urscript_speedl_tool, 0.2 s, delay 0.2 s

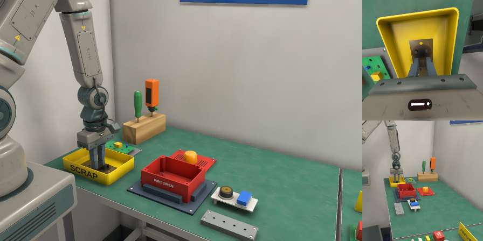R -251 466 824, 0 100 0, -50 0 -87, 19. Base. Camera 486, 1 35 94, 100 -4 0

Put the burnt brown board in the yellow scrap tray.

speedl(in_tool([0.000, 0.000, 0.000, 0.00, 0.00, 0.00]), a=5)
rq_move(149)
set_base([0.000, 0.000, 0.00])
